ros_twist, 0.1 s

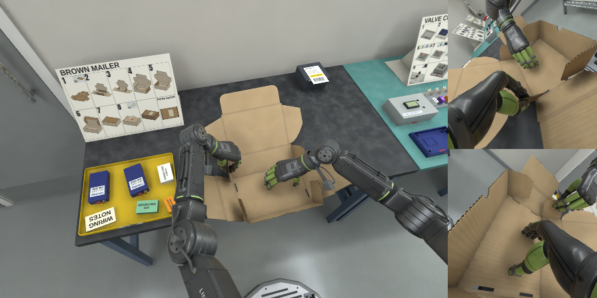R 519 -35 17, 0 1 -100, 13 99 2, 85, tips 15 -3 125, 21 96 125, 4 97 125, -12 97 122, -28 97 106. L 597 147 81, -3 1 -100, 2 100 1, 0, tips 15 -38 124, 23 -50 125, 7 -52 125, -10 -40 61, -21 -39 56. Base. Camera 198 252 848, 53 -11 -84, -22 -97 -1

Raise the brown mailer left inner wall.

right_twist: {linear: {x: 0.000, y: 0.000, z: 0.000}, angular: {x: 0.00, y: 0.00, z: 0.00}}
right_gripper: {position: 0.087}
right_thumb: {thumb_x: 0.000, thumb_y: 0.000, thumb_z: 0.000}
right_index: {index_x: 0.000, index_y: 0.000, index_z: 0.000}
right_middle: {middle_x: 0.000, middle_y: 0.000, middle_z: 0.000}
right_ring: {ring_x: 0.000, ring_y: 0.000, ring_z: 0.000}
right_little: {little_x: 0.000, little_y: 0.000, little_z: 0.000}
left_twist: {linear: {x: 0.000, y: 0.000, z: 0.000}, angular: {x: 0.00, y: 0.00, z: 0.00}}
left_gripper: {position: 0.000}
left_thumb: {thumb_x: 0.000, thumb_y: 0.000, thumb_z: 0.000}
left_index: {index_x: 0.000, index_y: 0.000, index_z: 0.000}
left_middle: {middle_x: 0.000, middle_y: 0.000, middle_z: 0.000}
left_ring: {ring_x: 0.001, ring_y: 0.001, ring_z: -0.013}
left_little: {little_x: 0.000, little_y: 0.000, little_z: 0.000}
cmd_vel: {linear: {x: 0.000, y: 0.000}, angular: {z: 0.00}}
